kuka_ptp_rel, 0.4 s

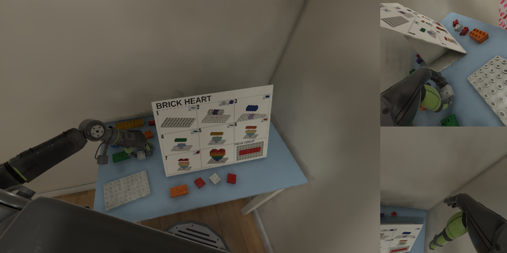R joints 109 17 -59 65 -118 104 -141, 585 -109 549, -1 0 -100, 100 0 -1, 96, tips 15 -12 123, 21 106 124, 4 106 125, -13 107 122, -28 104 102. L joints -4 59 -18 106 81 -51 -48, 361 298 21, 1 0 -100, -52 85 0, 29, tips 15 -23 125, 24 -67 126, 6 -67 126, -10 -40 66, -22 -39 60. Torso joints 472. Base. Camera 95 20 652, 58 15 -80, 25 -97 0

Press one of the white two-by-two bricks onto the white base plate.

R: PTP_REL {A1 0.00, A2 0.03, A3 0.01, A4 0.07, A5 0.01, A6 0.03, A7 0.03}
L: PTP_REL {A1 -1.93, A2 4.03, A3 2.18, A4 4.49, A5 3.44, A6 -1.29, A7 -0.72}
L: GRIP(12.6)
L: SET_thumb({thumb_x 0.8, thumb_y -12.7, thumb_z -3.7})
L: SET_index({index_x -1.0, index_y 1.1, index_z -1.8})
L: SET_middle({middle_x 0.1, middle_y 0.8, middle_z -2.6})
L: SET_ring({ring_x 0.3, ring_y 0.1, ring_z -3.1})
L: SET_little({little_x 0.9, little_y -0.2, little_z -3.5})
